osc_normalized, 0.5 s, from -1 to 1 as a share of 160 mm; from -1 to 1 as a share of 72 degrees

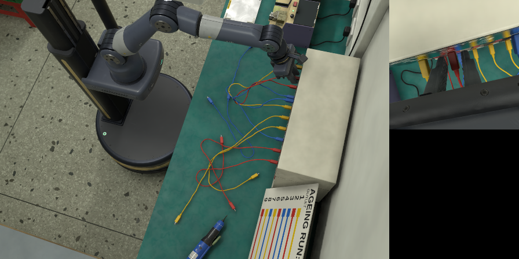R 753 24 984, 45 -1 -89, 0 -100 1, 24. Base. Camera 754 -693 2248, -21 32 -92, 95 30 -11

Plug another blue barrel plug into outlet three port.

[-0.114, 0.041, 0.118, 0.006, -0.002, 0.021, 0.57, 0.000, 0.000, 0.000]
